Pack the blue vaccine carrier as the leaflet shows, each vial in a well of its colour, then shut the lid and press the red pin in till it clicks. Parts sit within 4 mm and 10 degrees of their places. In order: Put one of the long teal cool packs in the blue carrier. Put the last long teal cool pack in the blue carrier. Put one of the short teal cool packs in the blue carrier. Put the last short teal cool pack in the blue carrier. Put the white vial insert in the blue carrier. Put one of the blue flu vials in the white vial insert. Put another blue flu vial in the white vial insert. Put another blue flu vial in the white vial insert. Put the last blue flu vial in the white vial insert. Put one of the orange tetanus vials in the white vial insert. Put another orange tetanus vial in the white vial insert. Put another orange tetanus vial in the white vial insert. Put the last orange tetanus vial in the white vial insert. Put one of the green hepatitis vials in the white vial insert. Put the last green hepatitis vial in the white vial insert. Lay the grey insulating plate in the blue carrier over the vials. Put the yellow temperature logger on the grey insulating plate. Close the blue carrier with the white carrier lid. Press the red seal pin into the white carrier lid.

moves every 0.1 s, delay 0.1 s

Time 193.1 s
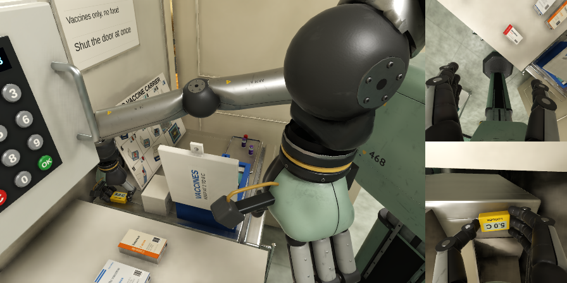C535 R420662404496599512402494521052t500463645i523530647m500532647r477530647e494569398 L522574295500600501469499595126t500576645i523426647m500426647r477426647e566501234

R503454500e500468515
R504450500e500465511
R504450500e501467502
R504452499e501471499
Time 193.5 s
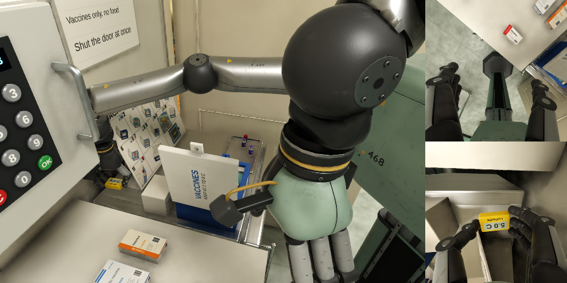C535 R420644404495599512402493521052t500463645i523530647m500532647r477530647e494556406 L522574295500600501469499595126t500576645i523426647m500426647r477426647e566501234

R506453500e503471502
R518466500501498500500
R530479500501495500500
R538490503500492500500e518484543
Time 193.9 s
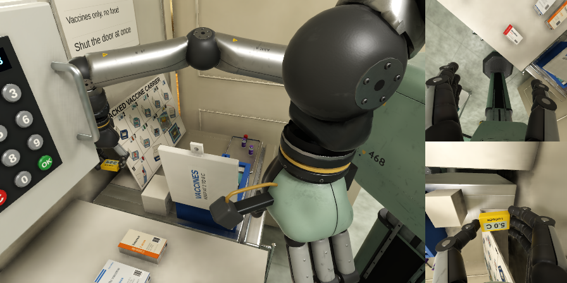C535 R423626404495599513402493520052t500463645i523530647m500532647r477530647e497542413 L522574295500600501469499595126t500576645i523426647m500426647r477426647e566501234

R543505507499489500500e521488544
R546516511499486500500e523495544
R546518521499479499500e528504548
R544517531499473499500e534512551
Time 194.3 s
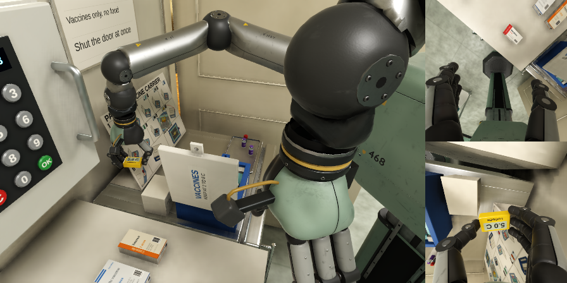C535 R440628407492599511400492503052t500463645i523530647m500532647r477530647e507537434 L522574295500600501469499595126t500576645i523426647m500426647r477426647e566500234

R542515540499469500500
R539512545500467500500
R537509548501466500500
R535508548501466500500
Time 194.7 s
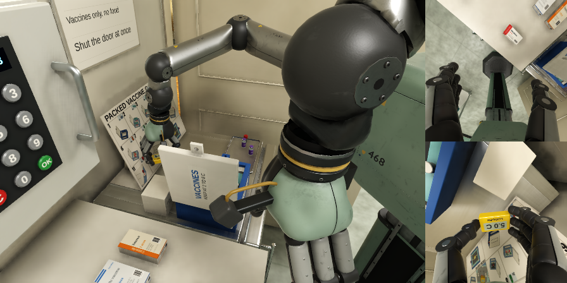C535 R458635424489599506409492459052t500463645i523530647m500532647r477530647e525544458 L522574295500600501469499595126t500576645i523426647m500426647r477426647e566501234

R534509549501466500500
R532511548501466500500
R530517546501467499500e542522517
R526523539501472499500e531509510
